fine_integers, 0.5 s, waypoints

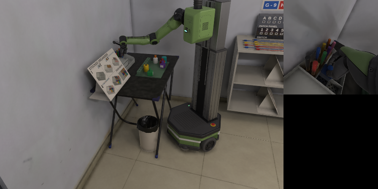R 469 -588 804, 21 -9 -97, -60 -80 -6, 14, tips 15 33 124, 24 61 125, 6 62 126, -10 43 56. Base. Camera 1168 1352 1628, -35 -77 -53, -89 45 -6
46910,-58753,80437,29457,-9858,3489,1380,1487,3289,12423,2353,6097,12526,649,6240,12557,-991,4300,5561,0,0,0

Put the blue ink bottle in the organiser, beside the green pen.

46988,-58850,79602,29597,-9936,3300,7,1629,5290,11725,2175,5048,12152,596,5056,12052,-987,4258,5587,0,0,2
